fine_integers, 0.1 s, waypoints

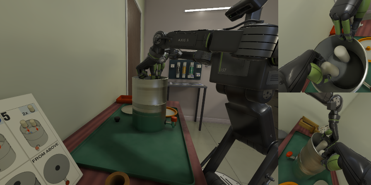R 437 -198 280, 20 16 -97, 73 63 26, 0, tips 16 41 124, 24 54 126, 6 54 125, -10 43 56, -22 42 51. L 543 -104 259, -2 1 -100, -46 89 2, 27, tips 16 -18 124, 16 -75 125, 7 -45 63, -10 -43 56, -22 -42 51. Base. Camera 766 503 359, -28 -93 -23, -96 28 1
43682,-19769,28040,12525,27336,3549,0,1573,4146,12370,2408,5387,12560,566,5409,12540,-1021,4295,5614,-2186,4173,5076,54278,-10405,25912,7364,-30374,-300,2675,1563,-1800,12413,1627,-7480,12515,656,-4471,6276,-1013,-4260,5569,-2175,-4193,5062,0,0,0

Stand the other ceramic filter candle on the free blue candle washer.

43703,-19819,27938,12733,27264,3559,22,1836,6688,11146,2048,3970,11922,505,4048,11823,-1055,4244,5579,-2148,4171,5068,54268,-10529,25784,4080,-30985,-309,1360,1559,-1830,12421,1622,-7467,12511,657,-4450,6287,-1047,-4198,5621,-2135,-4192,5066,27,27,4
